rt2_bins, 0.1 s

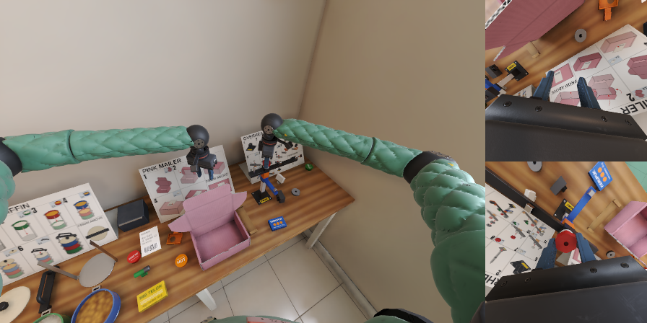R 743 -161 277, 0 0 -100, -96 28 0, 38. L 676 122 281, 1 0 -100, 37 93 0, 46. Base. Camera 149 -6 863, 72 -5 -69, -7 -100 0

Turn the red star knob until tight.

0 128 128 128 129 128 128 137 128 128 128 128 128 128 149 128 128 128
